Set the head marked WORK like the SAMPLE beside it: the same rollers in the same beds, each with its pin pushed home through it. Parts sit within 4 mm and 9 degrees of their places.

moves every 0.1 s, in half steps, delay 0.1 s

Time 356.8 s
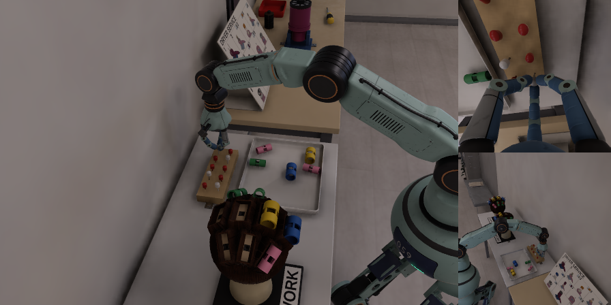C542 R476712502500600500441500580007t500487646i510505646m490505646e548625458

R503446495499498502500
R509432485501496506500
R520424468502492508500
R530422448503490511500
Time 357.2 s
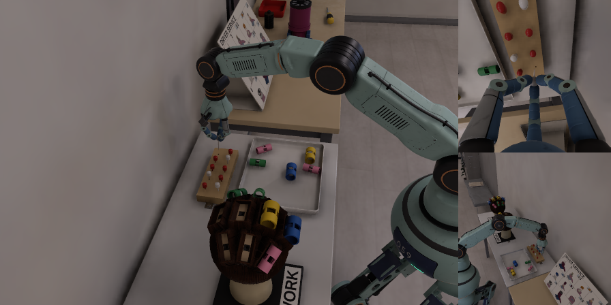C542 R478698498496600501438496578007t500487646i510505646m490505646e554614453

R538428432503490514500
R543432423505488515500
R546436418505486515500
R544442417505486515500
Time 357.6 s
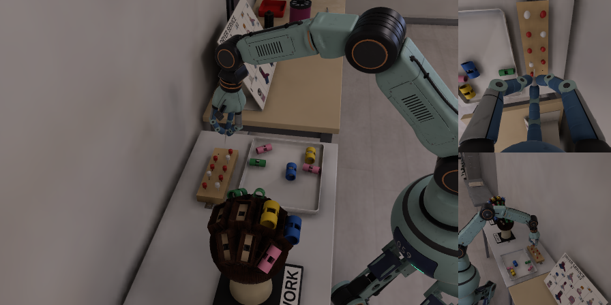C542 R487683482484599504432486572007t500487646i510505646m490505646e570594438

R545446415507486516500
R549450413508484517500
R550454411507484519500
R548456410507486519500
